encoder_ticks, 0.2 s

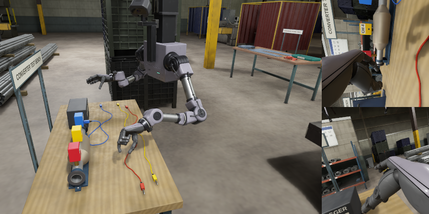R joints -38 43 136 -44 -44 135, 412 -346 198, 83 31 -47, 50 -78 37, 96, tips 15 -12 123, 26 105 124, 5 106 125, -16 106 122, -40 102 103. L joints -1 40 110 17 -41 -31, 561 484 120, 56 54 -63, -77 61 -17, 17, tips 15 -24 124, 22 -69 126, 5 -43 75, -11 -40 66, -27 -37 59. Torso joints 440. Base. Camera 921 1277 708, -53 -75 -39, -82 57 2
1620,2541,3598,1543,1552,3584,96,15,-12,123,26,105,124,5,106,125,-16,106,122,-40,102,103,2039,2499,3297,2246,1578,1695,17,15,-24,124,22,-69,126,5,-43,75,-11,-40,66,-27,-37,59,440,0,0,2048

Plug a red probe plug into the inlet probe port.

1621,2541,3598,1543,1552,3583,96,15,-12,123,26,105,124,5,106,125,-16,106,122,-40,102,103,2042,2497,3222,2128,1599,1808,18,15,-23,124,22,-69,126,5,-43,74,-12,-40,66,-27,-37,59,440,0,0,2048
